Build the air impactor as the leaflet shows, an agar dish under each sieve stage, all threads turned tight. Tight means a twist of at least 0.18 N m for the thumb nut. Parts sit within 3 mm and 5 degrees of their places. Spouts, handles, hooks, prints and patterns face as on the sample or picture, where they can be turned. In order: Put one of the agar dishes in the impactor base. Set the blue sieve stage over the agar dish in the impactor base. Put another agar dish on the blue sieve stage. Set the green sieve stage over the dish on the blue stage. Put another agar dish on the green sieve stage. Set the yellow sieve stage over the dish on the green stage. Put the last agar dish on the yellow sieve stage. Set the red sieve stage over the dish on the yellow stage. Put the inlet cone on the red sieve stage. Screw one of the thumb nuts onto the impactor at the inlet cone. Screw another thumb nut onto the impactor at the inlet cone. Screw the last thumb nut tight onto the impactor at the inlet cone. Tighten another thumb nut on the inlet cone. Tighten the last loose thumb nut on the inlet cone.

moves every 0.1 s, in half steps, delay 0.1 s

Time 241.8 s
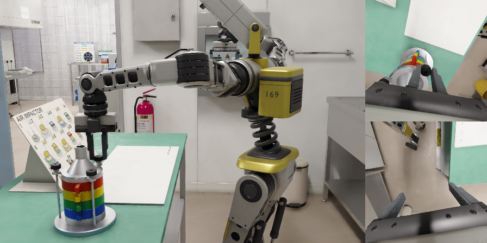C512 R553534702500600500400500494110e617511710 L441582505500600500600500492026e508517480

L498500499501604498500
L498500499502566501500
L498500499500526500500
L498500499500506500500
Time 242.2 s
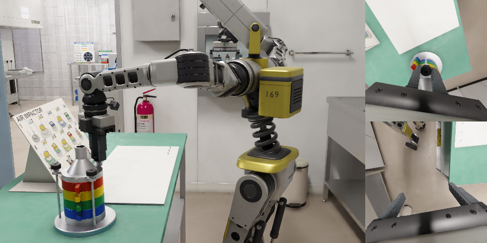C512 R553534702500600500400500494110e617511709 L441582505500600500571500430026e508517480

hold
hold
L498500499500546500504e503510497
L498500499500582500500
